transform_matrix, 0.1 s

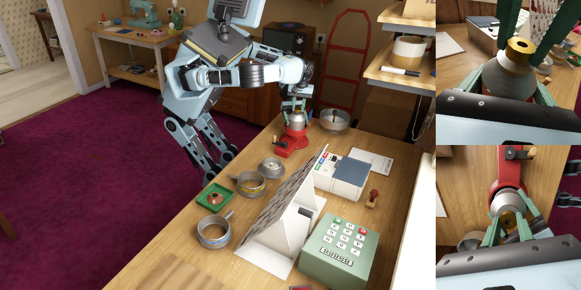R 531 -39 951, 0 -1 -100, -99 -12 0, 31. L 536 -47 882, 49 -81 -33, -86 -52 1, 85. Base. Camera 790 -1383 1687, -38 72 -58, 90 44 -3
right matrix: 0.124 -0.992 0.002 0.531 -0.992 -0.124 -0.006 -0.039 0.007 -0.001 -1.000 0.951; gripper: 0.031
left matrix: 0.177 -0.855 0.487 0.536 -0.277 -0.518 -0.809 -0.047 0.944 0.008 -0.328 0.882; gripper: 0.085
base: 0.000 0.000 0.000

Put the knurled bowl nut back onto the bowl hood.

right matrix: 0.124 -0.992 -0.005 0.531 -0.992 -0.124 -0.001 -0.040 0.000 0.005 -1.000 0.950; gripper: 0.045
left matrix: 0.181 -0.854 0.488 0.536 -0.281 -0.520 -0.807 -0.047 0.942 0.009 -0.334 0.877; gripper: 0.070
